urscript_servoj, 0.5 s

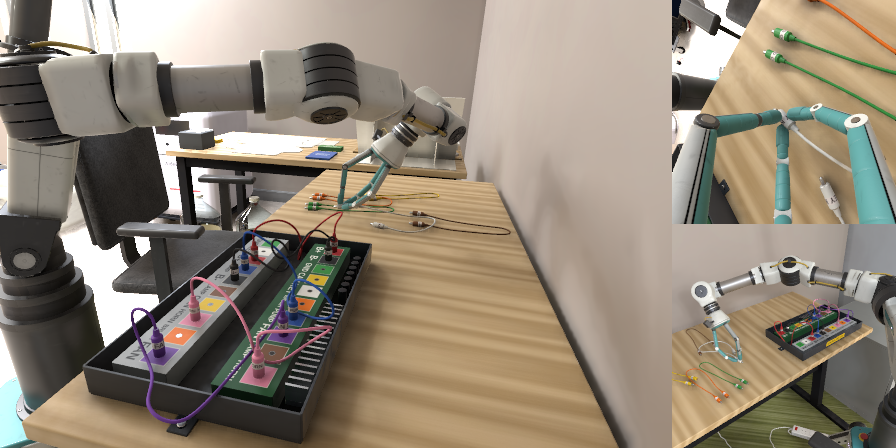R joints 112 20 -122 45 -35 97 -129, 645 -70 42, -51 34 -79, 66 -44 -61, 9, tips 0 -10 198, 11 5 199, -11 4 199. Torso joints 152. Base. Camera 187 -887 346, 44 82 -36, 89 -46 2
servoj([1.9587, 0.3576, -2.1280, 0.7932, -0.6091, 1.7011, -2.2570])
rq_move(242)
set_thumb([0.000, -0.010, 0.198])
set_index([0.011, 0.005, 0.199])
set_middle([-0.011, 0.004, 0.199])
set_torso([0.152])
set_base([0.000, 0.000, 0.0000])

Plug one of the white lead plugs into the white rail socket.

servoj([2.0451, 0.6672, -2.1042, 1.2301, -0.5650, 1.6401, -2.1235])
rq_move(255)
set_thumb([0.000, -0.008, 0.198])
set_index([0.004, 0.002, 0.197])
set_middle([-0.003, 0.003, 0.197])
set_base([0.000, 0.000, 0.0001])
